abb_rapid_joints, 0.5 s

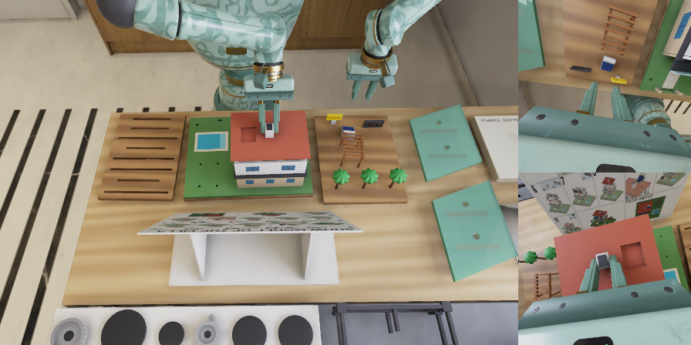R joints 100 -6 -111 99 -146 92 85, 427 89 203, 52 1 -85, 2 -100 0, 20. L joints 107 81 -125 135 -130 87 25, 300 339 172, 0 0 -100, -8 -100 0, 26. Torso joints 409. Base. Camera 938 73 878, -49 -1 -87, 1 100 -2
T_ROB_R: MoveAbsJ [99.8,-6.3,-111.4,98.8,-146.5,92.0,84.7], vmax, fine, tool0;
T_ROB_R: g_MoveTo 19.7;
T_ROB_L: MoveAbsJ [107.3,81.2,-124.9,134.9,-130.0,87.0,25.4], vmax, fine, tool0;
T_ROB_L: g_MoveTo 25.9;
Set_torso [409.4];
Set_base [0.0,0.0,0.0];

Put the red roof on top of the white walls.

T_ROB_R: MoveAbsJ [99.1,-6.3,-111.8,98.6,-147.2,91.6,85.0], vmax, fine, tool0;
T_ROB_R: g_MoveTo 0.4;
T_ROB_L: MoveAbsJ [107.3,81.3,-124.9,134.9,-130.0,87.0,25.4], vmax, fine, tool0;
